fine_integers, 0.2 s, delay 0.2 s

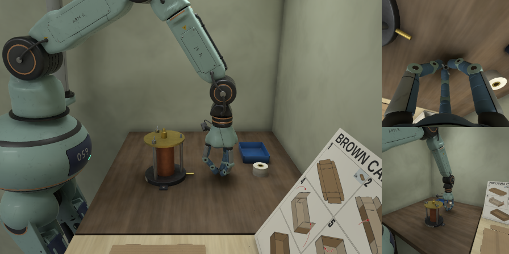R 529 17 827, 0 0 -100, 99 17 0, 11, tips 0 -14 146, 12 7 146, -11 6 146. Camera 553 -808 1274, -13 93 -35, 99 14 0
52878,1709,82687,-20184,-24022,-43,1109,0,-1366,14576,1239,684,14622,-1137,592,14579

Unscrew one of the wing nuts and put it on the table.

52812,1689,81342,-20169,-24042,-53,0,0,-1269,14551,873,529,14484,-820,533,14463
